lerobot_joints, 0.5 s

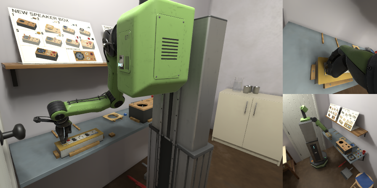R joints -16 33 113 -109 112, 291 -402 835, 2 5 -100, -28 -96 -5, 13, tips 15 34 124, 23 62 124, 6 62 125, -10 42 56. Torso joints 781. Base. Camera 311 381 1271, -52 -82 -25, -85 53 3
{"j1.pos": -15.8, "j2.pos": 32.7, "j3.pos": 113.2, "j4.pos": -108.9, "j5.pos": 112.3, "grip.pos": 14, "thumb_x.pos": 14.8, "thumb_y.pos": 33.7, "thumb_z.pos": 123.6, "index_x.pos": 23.3, "index_y.pos": 61.8, "index_z.pos": 124.3, "middle_x.pos": 5.9, "middle_y.pos": 62.5, "middle_z.pos": 124.5, "ring_x.pos": -9.8, "ring_y.pos": 42.4, "ring_z.pos": 56.4, "t1.pos": 781.4, "forward.pos": 0.0, "left.pos": 0.0, "turn_left.pos": 0.0}

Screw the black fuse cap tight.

{"j1.pos": -15.9, "j2.pos": 32.8, "j3.pos": 113.0, "j4.pos": -108.5, "j5.pos": 112.1, "grip.pos": 21, "thumb_x.pos": 14.7, "thumb_y.pos": 31.0, "thumb_z.pos": 123.8, "index_x.pos": 23.5, "index_y.pos": 65.4, "index_z.pos": 124.2, "middle_x.pos": 6.0, "middle_y.pos": 66.0, "middle_z.pos": 124.4, "ring_x.pos": -9.8, "ring_y.pos": 42.2, "ring_z.pos": 56.9, "t1.pos": 781.4, "forward.pos": 0.0, "left.pos": 0.0, "turn_left.pos": 0.0}
